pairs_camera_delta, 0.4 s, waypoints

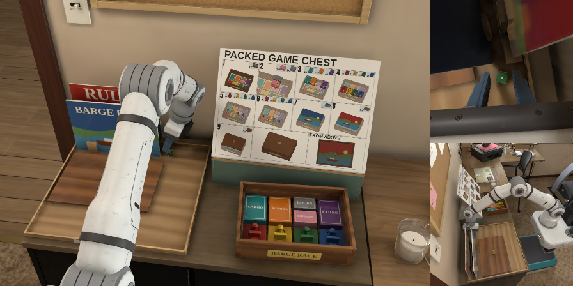R -142 4 1496, -32 66 68, 27 -62 73, 33. Base. Camera 1007, 0 -77 -64

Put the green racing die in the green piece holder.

position x=-1 y=+13 z=+11 rotation rx=-0.3 ry=-0.2 rz=+0.3 | base forward=+0 left=+0 turn_left=+0.0
